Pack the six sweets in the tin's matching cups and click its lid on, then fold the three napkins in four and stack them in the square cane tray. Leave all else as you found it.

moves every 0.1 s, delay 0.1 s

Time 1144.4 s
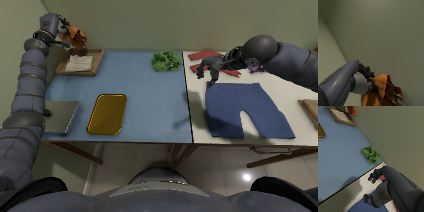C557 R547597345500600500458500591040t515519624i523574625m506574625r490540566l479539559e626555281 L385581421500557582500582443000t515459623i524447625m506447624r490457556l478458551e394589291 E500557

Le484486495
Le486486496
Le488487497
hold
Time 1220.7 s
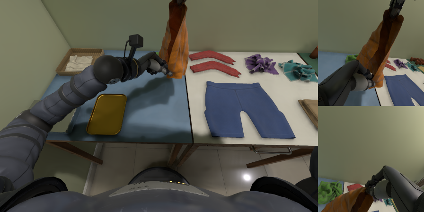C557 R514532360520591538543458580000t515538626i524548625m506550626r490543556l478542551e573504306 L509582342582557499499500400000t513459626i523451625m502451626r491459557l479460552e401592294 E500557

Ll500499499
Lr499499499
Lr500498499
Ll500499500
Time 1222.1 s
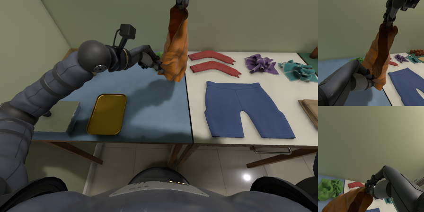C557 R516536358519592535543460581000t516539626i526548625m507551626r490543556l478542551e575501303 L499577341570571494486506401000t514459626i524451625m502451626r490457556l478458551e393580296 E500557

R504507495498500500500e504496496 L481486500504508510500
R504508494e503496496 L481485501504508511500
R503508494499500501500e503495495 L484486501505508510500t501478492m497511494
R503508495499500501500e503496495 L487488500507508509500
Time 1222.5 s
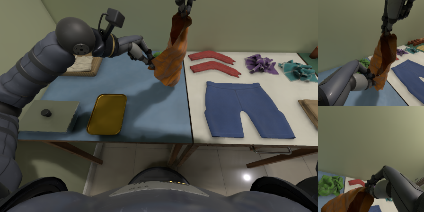C557 R518540355518592534543462582000t516539626i526548625m507551626r490543556l478542551e577499301 L491571341557582492473509404000t516458626i525450625m508450627r490457556l478458551e389571297 E500557

R504507495498500501500e504498497 L489488501508508509500
R504508495498499501500e506501499 L489487502509507508500
R503508495498499501500 L489487503509507508500
R503509495 L489487502508508509500
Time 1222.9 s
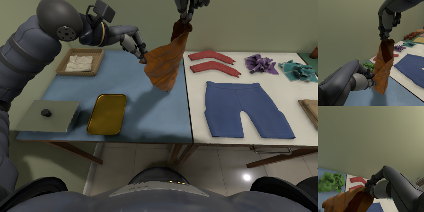C557 R519543353516594531543465583000t516539626i526548625m507551626r490543556l478542551e579499300 L485566342545589497460517410000t515458626i525450625m504451626r490457556l478458551e387566297 E500557

R502508495499499500500 L488486503509508508500
R503508495499498501500 L488487503509507508500
R503508495 L488487502508507508500
R503508495499499501500 L488486502508508509500
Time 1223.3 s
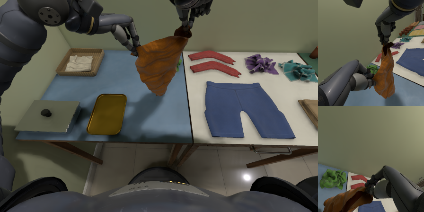C557 R520547351515594530542466584000t516539626i526548625m507551626r490543556l478542551e582500300 L479560344533594505448523418000t515458626i525451625m504451626r490457556l478458551e385561296 E500557

R503508495498499500500 L488486502509508509500
R502508495498499500500 L488487502509507508500
R502508495 L490488502507507507500
R502506496499499501500 L491490502506506506500
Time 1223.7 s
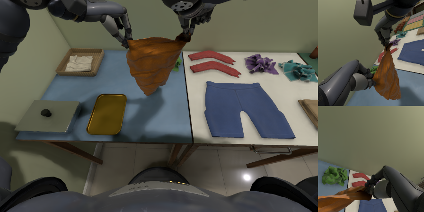C557 R521551349514595529541468586000t516539626i526548625m508551626r490543556l478542551e583502301 L474554345522596514436525428000t514458626i525450625m504451626r490457556l478458551e384557296 E500557

R502504498 L494493501505504504500
R502502498 L496495501503502503500
R501501499
hold
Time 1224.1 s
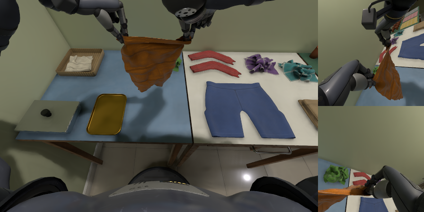C557 R521552348513595528540469586000t516539626i526549625m508551627r490543556l478542551e584503301 L472552346518597518431526432000t514458626i525450626m504451626r490457556l478458551e384555296 E500557

L499500500
Rm498489494
hold
hold
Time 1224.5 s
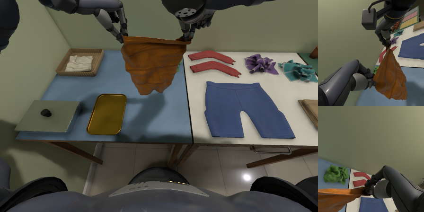C557 R521552348513595528540469586000t516539626i526549625m509551627r490543556l478542551e584503301 L472552346518597518431526432000t514458626i525450626m504451626r490457556l478458551e384555296 E500557

hold
hold
hold
hold
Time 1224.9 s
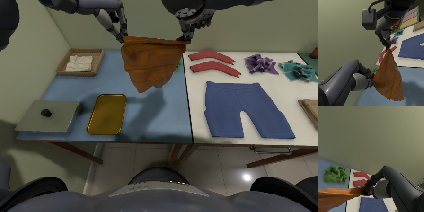C557 R521552348513595528541469586000t517539626i526549625m509551627r490543556l478542551e584503301 L472552346518597518431526432000t514458626i525450626m504451626r490457556l478458551e384555296 E500557

hold
hold
hold
hold
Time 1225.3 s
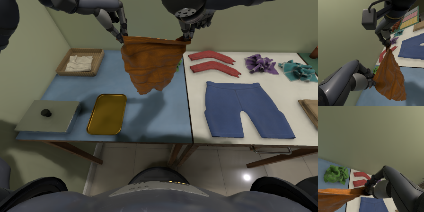C557 R521552348513595528540469586000t517539626i526549625m509551627r490543556l478542551e584503301 L472552346518597518431526432000t514458626i525450626m504451626r490457556l478458551e384555296 E500557

hold
hold
hold
hold
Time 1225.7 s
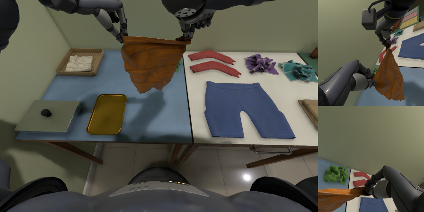C557 R521552348513595528540469586000t516539626i526549625m509551627r490543556l478542551e584503301 L472552346518597518431526432000t514458626i525450626m504451626r490457556l478458551e384555296 E500557

hold
hold
hold
hold
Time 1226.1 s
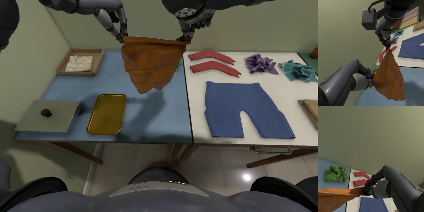C557 R521552348513595528540469586000t516539626i526549625m509551627r490543556l478542551e584503301 L472552346518597518431526432000t514458626i525450626m504451626r490457556l478458551e384555296 E500557

hold
hold
R501501503 L500501503
R502502506499500500500 L500501506
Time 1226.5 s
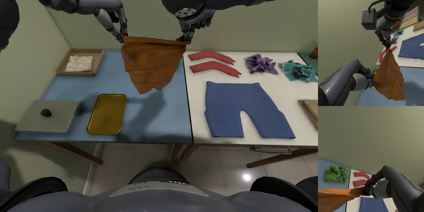C557 R521552348513595528541469586000t516539626i526549625m509551627r490543556l478542551e584503301 L472552346518597518431526432000t514458626i525450626m504451626r490457556l478458551e384555296 E500557

R503503512499499500500 L500503512
R503504518499499500500e502503502 L500504518
R503505523499499500500e501505503 L501505523
R504506525498498500500e502508504 L501506526e507501507
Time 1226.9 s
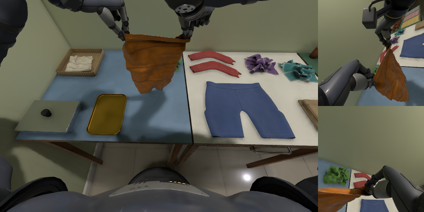C557 R522554355512596526539471587000t516539626i526549625m509551627r490543556l478542551e585505302 L472554353518597518431526432000t514458626i525450626m504451626r490457556l478458551e386556298 E500557

R504506526e502509505 L501506527
R504507526499498501500e501508505 L501506526
R504510523499497501500 L500508525
R504514519499497500500 L500510524
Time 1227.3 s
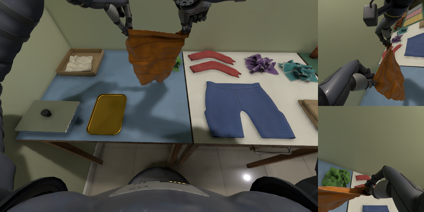C557 R523557366510597524537474589000t517539626i526549625m509551627r490543556l478542551e585508304 L473556365518597518431525432000t514457626i525449626m504451626r490457556l478458551e390557302 E500557

R503519510499497500500 L500516516
R502523501500497500500 L500522506
R502524492501497499500 L499524496
R502523486500497499500 L498524489
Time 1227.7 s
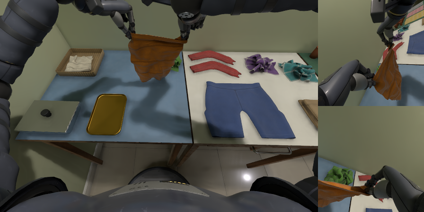C557 R523566367509597524532474591000t517539626i526549625m509551627r490543556l478542551e587513306 L473565368518597518431525432000t515457626i525449626m504451626r490457556l478458551e391561301 E500557

R502521484500497500500 L498523485
R502521484500497500500e506505499 L499521483
R502521483 L499521483
R502520483500498499500 L499521483
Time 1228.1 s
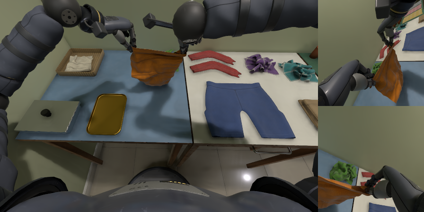C557 R523575360507597525529474592000t516539626i526549625m509551627r490543556l478542551e589516306 L473574361518597518431526432000t515457626i525449626m504451626r490457556l478458551e386566296 E500557

R502521484499497500500 L499521483
R502521484499497500500 L499522483
R502521484499497500500 L499522483
R502521484499497499500e502506502 L499521483499500501500
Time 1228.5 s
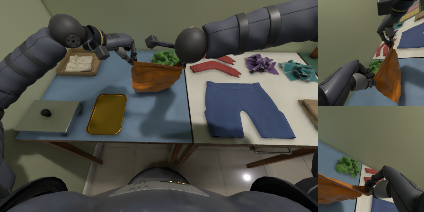C557 R523585352506597524524475594000t517539626i526549625m509551627r490543556l478542551e591520307 L473585353518597518431526432000t515457625i525449626m504451626r490457556l478458551e382570290 E500557

R502522483499497499500e501506502 L499521483
R501522483499497500500 L499522483
R501521484499497500500 L499522483499500501500
R502521484 L499521483
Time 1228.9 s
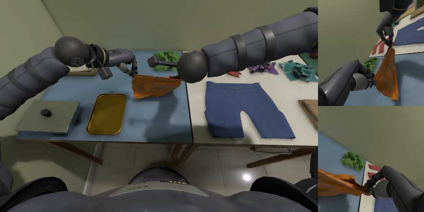C557 R523593346505597523520476595000t516539626i526549625m509551627r490543556l478542551e591524308 L473593346517597517431524432000t515457625i526448626m504451626r490457556l478458551e380574285 E500557

R502521484499498500500 L500521483499500500500
R502521483498497500500 L499522483498500501500
R502521483498496499500e499509503 L499522483
R502521483499497499500e498508504 L500521483498500501500
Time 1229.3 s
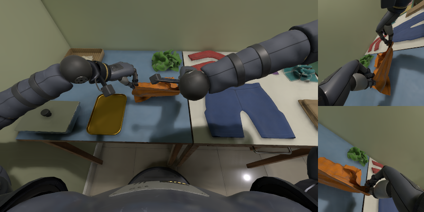C557 R523603338503598521517478596000t517539626i526549625m509551627r490543556l478542551e591529310 L473602339516597516431522431000t515457625i526448626m504451626r490457556l478458551e378577280 E500557

R502521483498497500500e498511503 L499521482
R502521483498497500500 L499521482499500501500
R502520483498497500500 L499521482498500502500
R502520483498497500500 L499520483
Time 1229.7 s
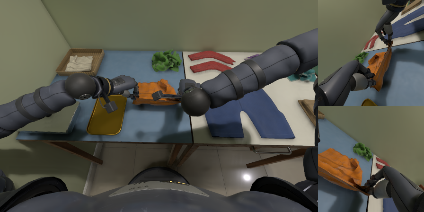C557 R523611331502598519513481597000t517539626i526549625m509551627r490543556l478542551e591535312 L473611331514598514430520431000t515457625i526448626m504451626r490457556l478458551e376580276 E500557

R502517486498497499500 L499517485499500501500
R501513489 L499514488499500501500
R502510492499499499500 L499510492
R502506495e499501501 L499506495
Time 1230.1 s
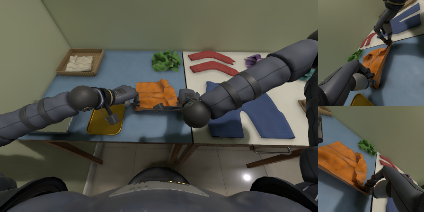C557 R523617326502598517510483598000t517539626i526549625m509551627r490543556l478542551e590539313 L473617326513598513430518431000t516456625i526448626m504451626r490457556l478458551e376582273 E500557

R502503498 L499503497499500500500e498497500
L499501499
hold
hold
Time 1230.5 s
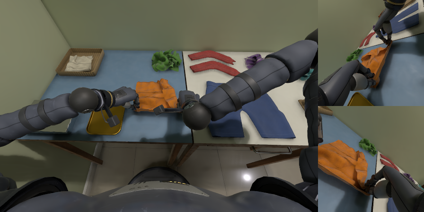C557 R523617325502599517510483598000t517539626i526549625m509551627r490543556l478542551e589539313 L473618326513598512430518431000t516456625i526448626m504451626r490457556l478458551e375581273 E500557

R502498502 L499497501
R501494504 L499493504
R501487507501502500500 L499487508501500499500
R501481511502503500500 L498482511
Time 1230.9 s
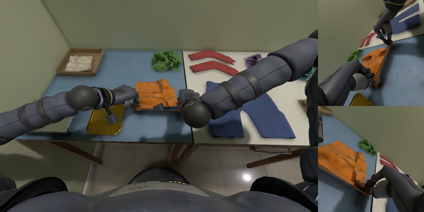C557 R523614327501598518511482598000t516539626i526549625m509551627r490543556l478542551e590537312 L473614328513598513430519431000t516456625i526448626m504451626r490457556l478458551e375580274 E500557

R501477514502504499500e501482497 L498477513501500499500
R501474516502505499500e500480496 L499473516501500499500
R501472517502505499500e501481495 L498472517501500499500
R501472518502504499500e502484495 L498472517501500498500
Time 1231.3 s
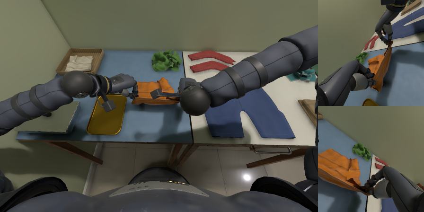C557 R523603334503598520517479596000t517539626i526549625m509551627r490543556l478542551e590529311 L473604334515598515430521431000t516456625i526448626m504451626r490457556l478458551e376576279 E500557

R501472518502504499500e501484495 L499472517501500498500
R501473519502505499500e500484495 L499474518501500499500
R501474520502505499500e499485495 L499474520502500499500
R501475521502504499500 L499474521502500498500
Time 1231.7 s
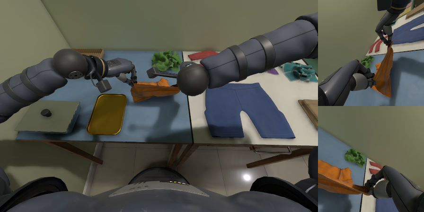C557 R523590343506597523524476594000t517539626i526549625m509551627r490543556l478542551e590523309 L472590344517597517431524432000t516456625i526448626m504451626r490457556l478458551e378572284 E500557

R501475521502504499500 L499475521
R501474521502504499500 L499475520501500498500
R501474521502504498500 L499475520502500498500
R501475520502505498500 L499475521502499498500
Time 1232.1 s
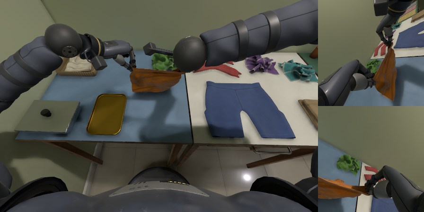C557 R523581351508597525529474592000t517539626i526549625m509551627r490543556l478542551e589518307 L472581351519596519431527433000t516456625i526448626m504451626r490457556l478458551e381569289 E500557

R501475521503505499500e494488498 L499474521
R501475521503504499500e494488498 L500475521501500499500
R501476522502504499500e493490498 L500476522502500498500
R501477523502504499500 L500477523502500498500
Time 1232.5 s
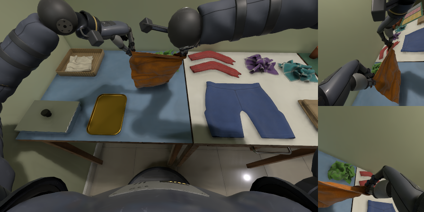C557 R523570361511596528535470589000t517539626i526549625m509551627r490543556l478542551e586514307 L472570361521595521432530433000t516456625i526448626m504451626r490457556l478458551e385565295 E500557

R500479525502504499500 L499479525
R501481527502504499500 L499482527501500499500
R501483529501503499500 L500484528
R501484529501503499500 L500484528501500499500
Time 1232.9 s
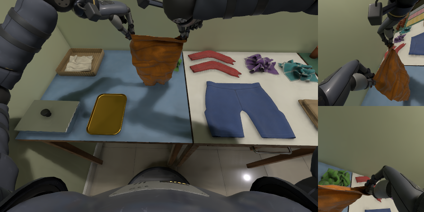C557 R523562372513595529539469586000t517539626i526549625m509551627r490543556l478542551e582512308 L472562372523595522432531434000t516456625i526448626m504451626r490457556l478458551e391562302 E500557

R501484529502504499500e486496503 L499484529
R500485528502504499500e485496503 L499484528501499499500
R501487523e488498503 L500486523
R501490518501502500500 L500490518501500499500
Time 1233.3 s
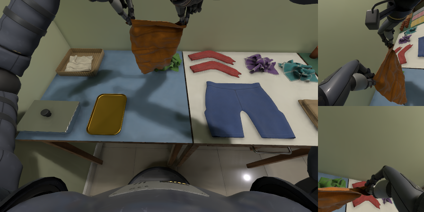C557 R523556384516594529543467584000t517539626i526549625m509551627r490543556l478542551e576511309 L472555384523594523433533434000t516456625i526448626m504451626r490457556l478458551e398558307 E500557

R501492513501502500500 L500493512501500499500
R501495508 L500496508
L500498504
hold
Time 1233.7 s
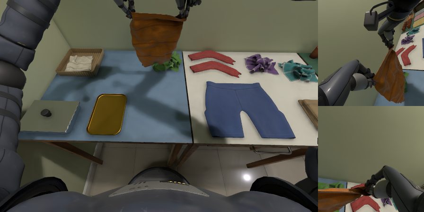C557 R523553388516594530544466583000t517539626i526549625m509551627r490543556l478542551e574512310 L473553388524594524433534434000t516456625i526448626m504451626r490457556l478458551e401556309 E500557

hold
hold
hold
hold
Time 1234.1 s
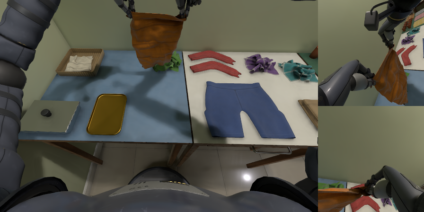C557 R523553388516594530544466583000t517539626i526549625m509551627r490543556l478542551e574512310 L473553388524594524433534434000t516456625i526448626m504451626r490457556l478458551e401556309 E500557

hold
hold
hold
hold
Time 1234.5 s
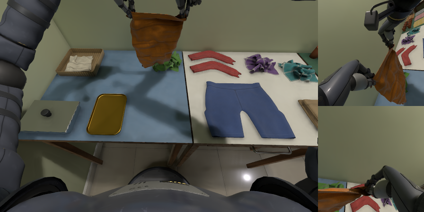C557 R523553388516594530544466583000t517539626i526549625m509551627r490543556l478542551e574512310 L473553388524594524433534434000t516456625i526448626m504451626r490457556l478458551e400556309 E500557

hold
hold
hold
hold
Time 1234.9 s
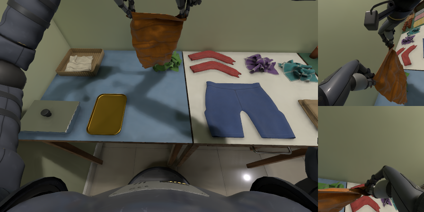C557 R523553388516594530544466583000t517539626i526549625m509551627r490543556l478542551e574512310 L473553388524594524433534434000t516456625i526448626m504451626r490457556l478458551e400556309 E500557

hold
hold
hold
hold
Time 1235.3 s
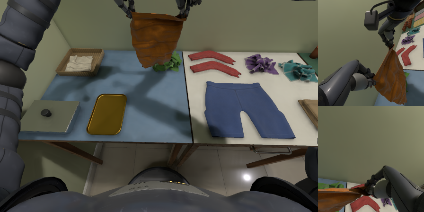C557 R523553388516594530544466583000t517539626i526549625m509551627r490543556l478542551e574512310 L473553388524594524433534434000t516456625i526448626m504451626r490457556l478458551e400556309 E500557

hold
hold
hold
hold
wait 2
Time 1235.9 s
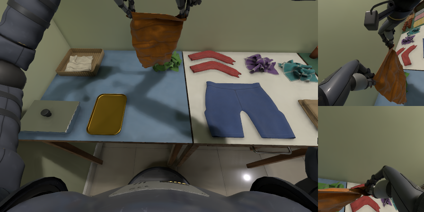C557 R523553388516594530544466583000t517539626i526549625m509551627r490543556l478542551e574512310 L473553388524594524433534434000t516456625i526448626m504451626r490457556l478458551e400556309 E500557

hold
hold
hold
R500502499 L499502499
R500506498500499500500 L499505498
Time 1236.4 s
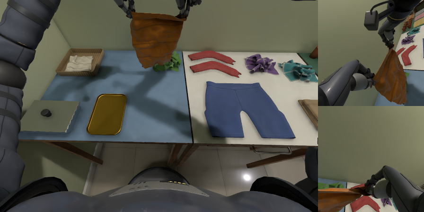C557 R523553388516594530544466583000t517539626i526549625m509551627r490543556l478542551e574512310 L473554388524594524433534434000t516456625i526448626m504451626r490457556l478458551e400557309 E500557

R501511497499498500500 L500511496499500501500
R501516494498498501500 L500515493498500502500
R501517489497498501500 L500517488498500502500
R501516483497497501500 L500516483498500502500
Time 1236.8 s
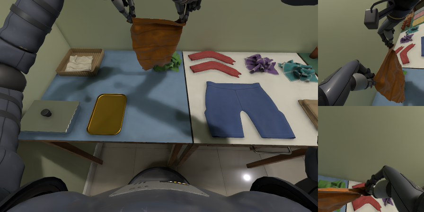C557 R523559385514595528543469585000t517539626i526549625m509551627r490543556l478542551e576514310 L472559386522595522433531433000t516456625i526448626m504451626r490457556l478458551e398560307 E500557

R501513478498497501500e513500496 L500512479e487503491
R501510476498498501500e512498495 L500509476498500501500
R501508476498498501500e511498495 L500508475498500502500
R501509476498497500500 L499509476
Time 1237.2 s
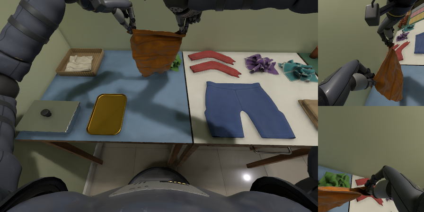C557 R523564376512596526540472587000t517539626i526549625m509551627r490543556l478542551e582514309 L472564376520596520432528432000t516456625i526448626m504451626r490457556l478458551e393561303 E500557

R501510476499497500500 L500509476
R501509476499497500500 L500509476499501500500
R501509476499497500500 L499509476
R501510476499498500500 L499510476499500501500
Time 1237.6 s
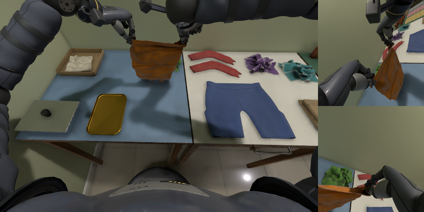C557 R523568366510596525536473589000t517539626i526549625m509551627r490543556l478542551e586514307 L473569366519596519432527432000t516456625i526448626m504451626r490457556l478458551e387564298 E500557

R500512476499498500500e506500498 L499511477
R500513478499497500500e505500498 L500512478
R501515479499497500500e506503499 L500514479
R501517480498497500500e506506500 L499517480499500501500
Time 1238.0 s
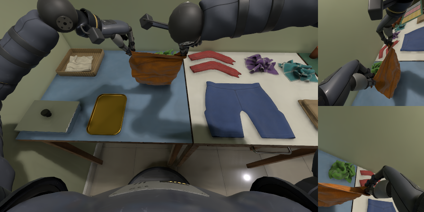C557 R523574356509597525533474591000t517539626i526549625m509551627r490543556l478542551e588515306 L472574356518596519432526432000t516456625i526448626m504451626r490457556l478458551e383566293 E500557

R501518481498496500500e505507500 L500518481
R501519482499496500500e505507501 L500518482499501501500
R501519482499496500500e504508502 L499518482
R501519481499497500500e503507502 L499518482499500500500
